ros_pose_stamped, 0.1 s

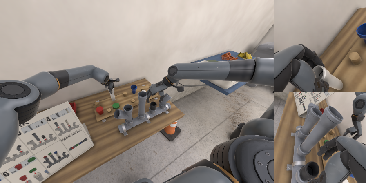R 483 -268 174, -1 1 -100, 38 93 0, 61, tips 16 8 124, 27 85 125, 6 86 125, -13 41 66. L 733 -23 131, 0 1 -100, -98 19 0, 32, tips 17 -22 123, 26 -70 124, 6 -71 125, -13 -40 62. Base. Head -19 41. Camera 129 -28 614, 71 -25 -66, -33 -94 0
right_pose: {position: {x: 0.4828, y: -0.2676, z: 0.1742}, orientation: {x: -0.192, y: -0.981, z: -0.002, w: 0.006}}
right_gripper: {position: 0.0607}
right_thumb: {thumb_x: 0.0163, thumb_y: 0.0083, thumb_z: 0.1237}
right_index: {index_x: 0.0271, index_y: 0.0853, index_z: 0.1247}
right_middle: {middle_x: 0.0056, middle_y: 0.0856, middle_z: 0.1246}
right_ring: {ring_x: -0.0131, ring_y: 0.0406, ring_z: 0.0664}
left_pose: {position: {x: 0.7333, y: -0.0230, z: 0.1311}, orientation: {x: -0.637, y: 0.771, z: 0.002, w: 0.002}}
left_gripper: {position: 0.0318}
left_thumb: {thumb_x: 0.0165, thumb_y: -0.0223, thumb_z: 0.1233}
left_index: {index_x: 0.0256, index_y: -0.0699, index_z: 0.1245}
left_middle: {middle_x: 0.0056, middle_y: -0.0712, middle_z: 0.1248}
left_ring: {ring_x: -0.0132, ring_y: -0.0403, ring_z: 0.0621}
base: {forward: 0.0000, left: 0.0000, turn_left: 0.000}
head: {pan: -0.338, tilt: 0.723}

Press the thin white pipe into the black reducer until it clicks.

right_pose: {position: {x: 0.5071, y: -0.2804, z: 0.1830}, orientation: {x: -0.201, y: -0.980, z: -0.002, w: 0.006}}
right_gripper: {position: 0.0643}
right_thumb: {thumb_x: 0.0163, thumb_y: 0.0062, thumb_z: 0.1236}
right_index: {index_x: 0.0269, index_y: 0.0871, index_z: 0.1247}
right_middle: {middle_x: 0.0056, middle_y: 0.0875, middle_z: 0.1246}
right_ring: {ring_x: -0.0133, ring_y: 0.0406, ring_z: 0.0665}
left_pose: {position: {x: 0.7290, y: -0.0268, z: 0.1519}, orientation: {x: -0.631, y: 0.776, z: 0.003, w: 0.002}}
left_gripper: {position: 0.0170}
left_thumb: {thumb_x: 0.0200, thumb_y: -0.0540, thumb_z: 0.1133}
left_index: {index_x: 0.0246, index_y: -0.0539, index_z: 0.1203}
left_middle: {middle_x: 0.0056, middle_y: -0.0530, middle_z: 0.1186}
left_ring: {ring_x: -0.0132, ring_y: -0.0403, ring_z: 0.0591}
